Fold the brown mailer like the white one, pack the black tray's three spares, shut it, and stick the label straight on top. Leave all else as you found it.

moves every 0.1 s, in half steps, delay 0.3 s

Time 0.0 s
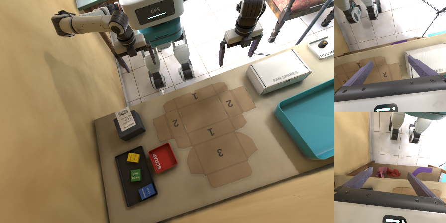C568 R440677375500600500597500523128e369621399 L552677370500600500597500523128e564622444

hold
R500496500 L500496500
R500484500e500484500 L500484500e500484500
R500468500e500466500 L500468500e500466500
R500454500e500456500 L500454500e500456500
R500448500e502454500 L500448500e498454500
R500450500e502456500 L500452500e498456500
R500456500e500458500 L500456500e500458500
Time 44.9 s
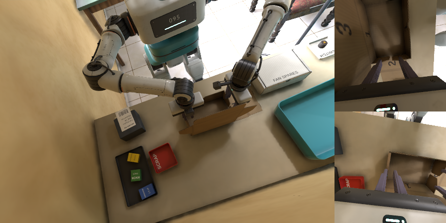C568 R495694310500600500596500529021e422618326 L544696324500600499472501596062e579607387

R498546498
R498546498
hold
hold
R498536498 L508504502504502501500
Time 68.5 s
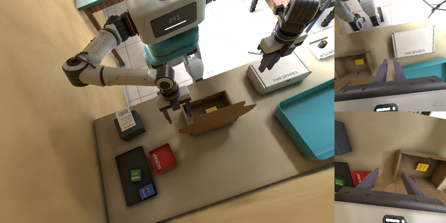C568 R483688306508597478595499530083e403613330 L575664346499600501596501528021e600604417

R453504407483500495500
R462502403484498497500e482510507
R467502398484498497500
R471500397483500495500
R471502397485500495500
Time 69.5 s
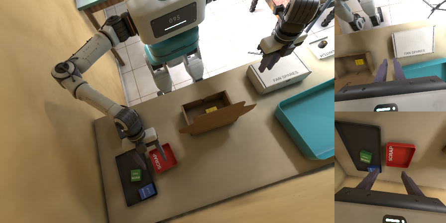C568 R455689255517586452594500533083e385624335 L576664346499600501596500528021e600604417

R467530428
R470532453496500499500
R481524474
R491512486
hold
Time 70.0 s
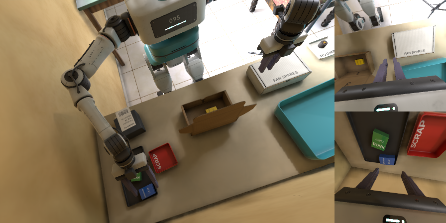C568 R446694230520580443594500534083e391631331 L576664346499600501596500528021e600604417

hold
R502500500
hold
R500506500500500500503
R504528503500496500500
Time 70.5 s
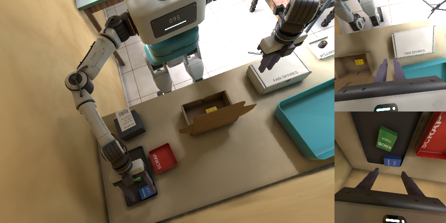C568 R443697226521579442594500534083e392633330 L576664346499600501596500528021e600604417

R507548505500494500497
R506546503
R502532500500500500497e506504499
R500516500e504500499
hold
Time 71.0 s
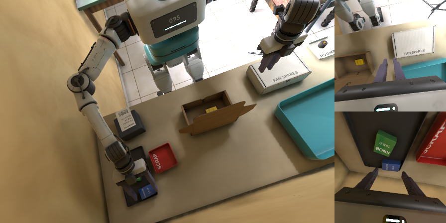C568 R444704227522579443593500536086e392636330 L575664346499600501596500528021e600604417

R498502502500500500497
hold
R500500500500500500497
R500500500
R500500500500500500497
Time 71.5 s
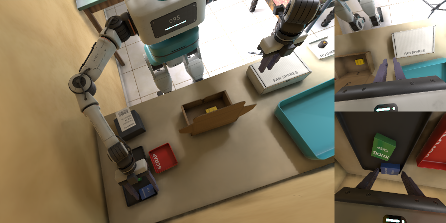C568 R444707227522579443593500536083e393637329 L575664346499600501596500528021e600604417

hold
hold
R500500500500500500497
hold
R500500500500500500497
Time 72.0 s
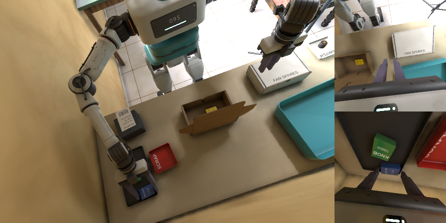C568 R444707227522579442593500536080e393637329 L576664346499600501596500528021e600604417

R500500500500500500497
hold
R500500500500500500497
hold
hold
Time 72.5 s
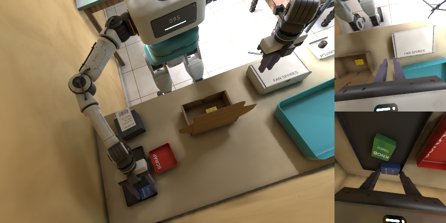C568 R444707227522579442593500536071e393637329 L576664346499600501596500528021e600604417

hold
R500500500500500500497
hold
R500500500500500500497
hold
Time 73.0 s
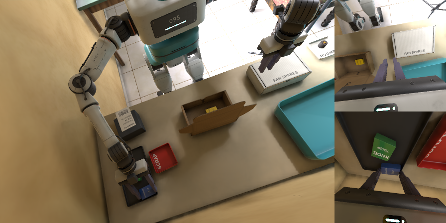C568 R444707227522579442593500536066e393637329 L576664346499600501596500528021e600604417

R500500500500500500497
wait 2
R500496500
R500474500
R500452500
R500452500
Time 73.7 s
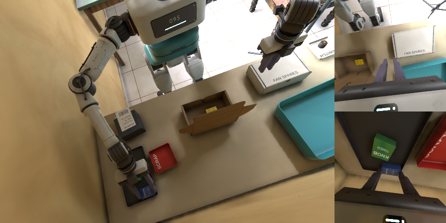C568 R444707227522579443593500536064e393637329 L576664346499600501596500528021e600604417

R500464500
R500482500
hold
hold
R510478510
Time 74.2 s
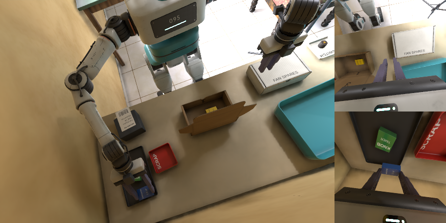C568 R444697227522579442593500536064e392633330 L576664346499600501596500528021e600604417

R519454526
R526448554
R529462581
R530478598500502500500
R527492603e460482527
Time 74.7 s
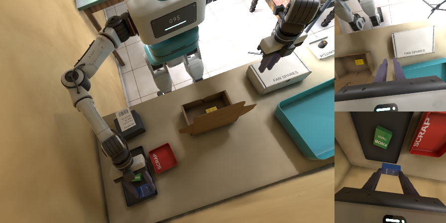C568 R447691231522579442593500536064e390630331 L576664346499600501596500528021e600604417

R526500605502502498500e464486526
R526500607502504498500
R528500607
R530500606502502500500
R541500602502502500500
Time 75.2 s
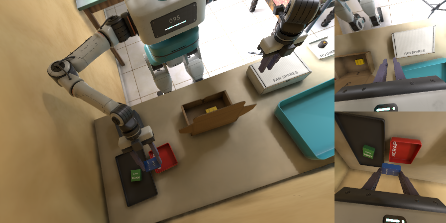C568 R455686258521578442594500534064e379625338 L576664346499600501596500528021e600604417

R553500594502502500500
R569500583502502500500
R582502571502504500500e577472460
R595502557e596468458
R600500542
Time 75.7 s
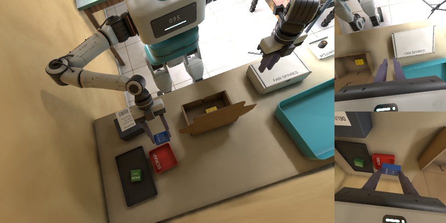C568 R466686285520578441595500532064e378623339 L575664346499600501596500528021e600604417

R604500531500502500500
R607502525
R608504521500502500500
R598512519
R565548513500500498500
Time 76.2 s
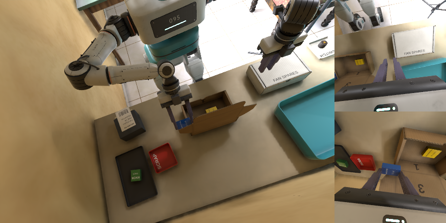C568 R493686298517579441596501529064e405617329 L575664346500600501596500528021e600604417

R529582506500500498500
R506586501
R500568500
R500544500e505520497
R500524500500500500509e502508498
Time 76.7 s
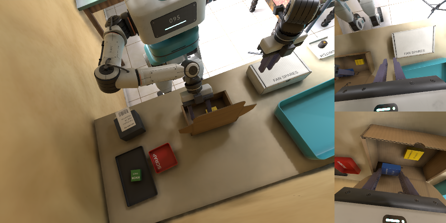C568 R511699301517579441596500527064e429622326 L575664346499600501596500528021e600604417

R500510500e504500501
hold
hold
hold
hold
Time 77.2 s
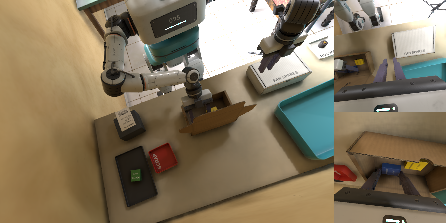C568 R511707301517579441596500527073e432627325 L576665346499600501596500528021e600604417

R500472500
R498440500
R490418498
R476412495502500500500
R441442488506504501500
R408478480510506502497
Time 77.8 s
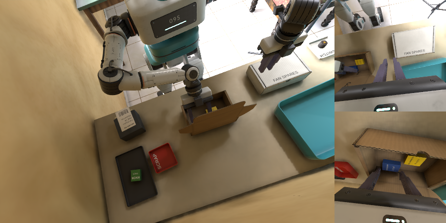C568 R511701301517579441596500528073e430623325 L576664346499600501596500528021e600604417

R394496477510506502500
R392500477510508502500
R395502473509508504500
R398502468511506504500
R403502457512508502497
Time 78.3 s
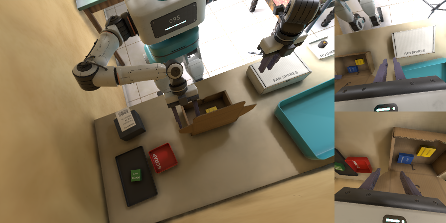C568 R493688298515582445597499525073e410617328 L575664346499600501596500528021e600604417

R407502445510508502500e433510530
R413502434509508504497e455504524
R421502425511508504500
R431504417512508502500
R438504412510506502500
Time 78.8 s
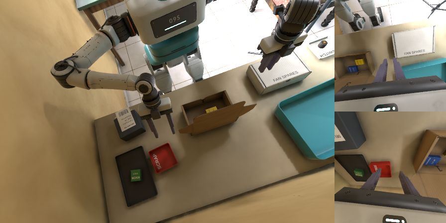C568 R465688287510588453598498518067e386621335 L575664346499600501596501528021e600604417

R442504409507506503500
R445504408507506503500
R442510411508506502500
R440520419506506501500
R446530441
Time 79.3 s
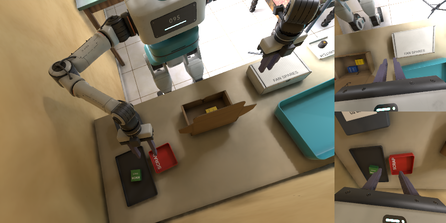C568 R446689265505592462599499512064e383623336 L575664346499600501596500528021e600604417

R457534461
R472524478498500502500
R485512491
R496504497
hold
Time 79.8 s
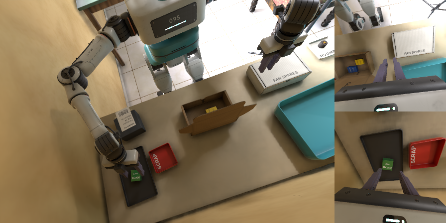C568 R431696246503594467600499508064e389628332 L576664346499600501596500528021e600604417

hold
R498520500500498500500
R498542500500496500500
R498550500
R498544500500498500497
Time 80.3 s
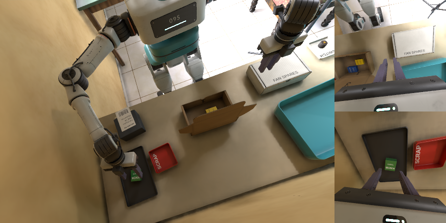C568 R429697245503594466600500508064e389629332 L576664346499600501596500528021e600604417

R500534500
R500524500e502500500
R500512500e502500498
R500502500500500500497
hold
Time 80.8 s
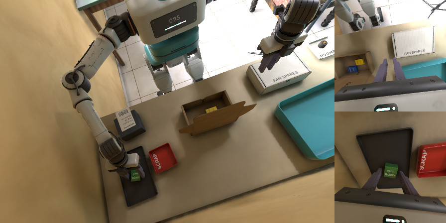C568 R429708245504594466599500510064e389633332 L575664346499600501596500528021e600604417

R500500500500500500497
hold
R502500500500500500497
hold
R500500500500500500497
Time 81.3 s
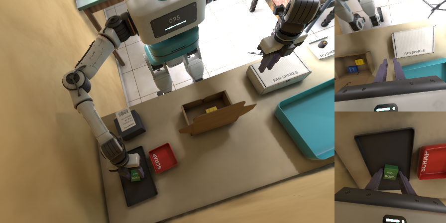C568 R429710245504594466599500510055e389633331 L576664346499600501596500528021e600604417

hold
R500500500500500500497
hold
R500500500500500500497
hold
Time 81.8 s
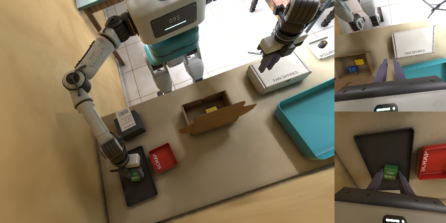C568 R429710245504594466599500510049e389633331 L576664346499600501596500528021e600604417

R500496500
R500474500
R500452500
R500452500
R500466500
R500482500
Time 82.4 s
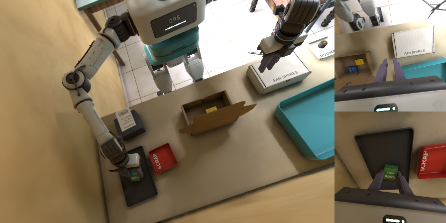C568 R429708245504594466599500510044e389633332 L575664346499600501596500528021e600604417

hold
hold
hold
R511478508
R522456523
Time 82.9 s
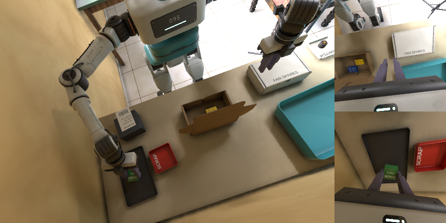C568 R429700245504594466599500510044e388630332 L576664346499600501596500528021e600604417

R536450544
R549460564500498500500e483474513
R556476576500496500500e480474517
R557492584500494500500e483484513
R558500587502494500500
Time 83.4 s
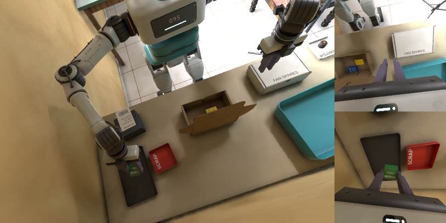C568 R435691252504594466599500511044e387626333 L576664346499600501596500528021e600604417

R559500585502494500500
R561498583502494498500
R565498582502494498500
R570500579502494500500
R573500573502494500500
